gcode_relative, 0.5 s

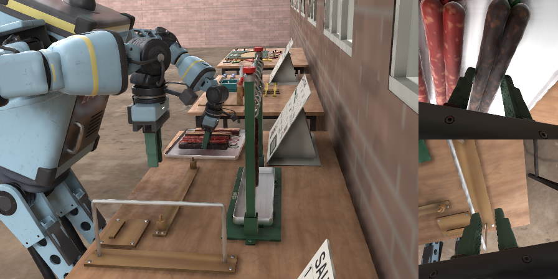R 372 -356 272, 0 0 -100, 1 -100 0, 20. L 324 507 32, -26 2 -96, -4 -100 -1, 38. Base. Camera 633 -1212 576, -16 94 -29, 99 16 -4

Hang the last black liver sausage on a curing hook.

T2 G91 G1 X11.2 Y-16.1 Z56.6 A-0.2 B-8.9 C0.2 S28.3
